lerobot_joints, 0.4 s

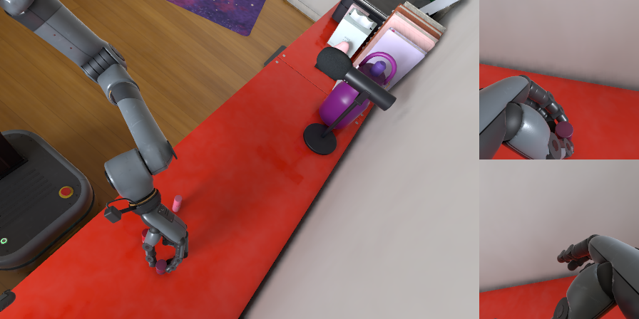R joints 29 56 -12 116 -123 62 -102, 577 -99 937, 24 72 -65, 95 -32 -1, 96, tips 17 -13 122, 29 106 124, 6 107 125, -18 107 121. L joints 16 30 -16 102 -160 57 -108, 626 102 720, 32 -55 -77, -87 -50 -1, 18, tips 17 -29 124, 25 -64 125, 6 -63 125, -13 -40 66. Torso joints 491. Camera 673 22 1411, -9 51 -86, 77 58 26
{"right_j1.pos": 29.1, "right_j2.pos": 56.0, "right_j3.pos": -11.6, "right_j4.pos": 116.2, "right_j5.pos": -123.1, "right_j6.pos": 61.8, "right_j7.pos": -101.8, "right_grip.pos": 100, "right_thumb_x.pos": 16.8, "right_thumb_y.pos": -12.7, "right_thumb_z.pos": 121.9, "right_index_x.pos": 29.1, "right_index_y.pos": 105.9, "right_index_z.pos": 123.5, "right_middle_x.pos": 5.6, "right_middle_y.pos": 107.0, "right_middle_z.pos": 124.6, "right_ring_x.pos": -18.0, "right_ring_y.pos": 106.8, "right_ring_z.pos": 121.1, "left_j1.pos": 15.9, "left_j2.pos": 29.6, "left_j3.pos": -16.1, "left_j4.pos": 102.3, "left_j5.pos": -160.3, "left_j6.pos": 56.7, "left_j7.pos": -108.5, "left_grip.pos": 18, "left_thumb_x.pos": 17.0, "left_thumb_y.pos": -29.4, "left_thumb_z.pos": 124.0, "left_index_x.pos": 25.1, "left_index_y.pos": -64.5, "left_index_z.pos": 124.9, "left_middle_x.pos": 5.6, "left_middle_y.pos": -62.5, "left_middle_z.pos": 124.8, "left_ring_x.pos": -13.1, "left_ring_y.pos": -40.1, "left_ring_z.pos": 66.2, "t1.pos": 490.9}

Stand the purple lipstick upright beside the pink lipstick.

{"right_j1.pos": 29.1, "right_j2.pos": 56.0, "right_j3.pos": -11.6, "right_j4.pos": 116.2, "right_j5.pos": -123.1, "right_j6.pos": 61.8, "right_j7.pos": -101.8, "right_grip.pos": 100, "right_thumb_x.pos": 16.8, "right_thumb_y.pos": -12.7, "right_thumb_z.pos": 121.9, "right_index_x.pos": 29.1, "right_index_y.pos": 105.9, "right_index_z.pos": 123.5, "right_middle_x.pos": 5.6, "right_middle_y.pos": 107.0, "right_middle_z.pos": 124.6, "right_ring_x.pos": -18.0, "right_ring_y.pos": 106.8, "right_ring_z.pos": 121.1, "left_j1.pos": 16.7, "left_j2.pos": 30.0, "left_j3.pos": -15.7, "left_j4.pos": 103.4, "left_j5.pos": -159.7, "left_j6.pos": 58.4, "left_j7.pos": -108.3, "left_grip.pos": 2, "left_thumb_x.pos": 17.7, "left_thumb_y.pos": -40.2, "left_thumb_z.pos": 120.6, "left_index_x.pos": 24.1, "left_index_y.pos": -58.5, "left_index_z.pos": 122.7, "left_middle_x.pos": 5.6, "left_middle_y.pos": -56.4, "left_middle_z.pos": 122.6, "left_ring_x.pos": -13.2, "left_ring_y.pos": -40.1, "left_ring_z.pos": 60.9, "t1.pos": 491.0}
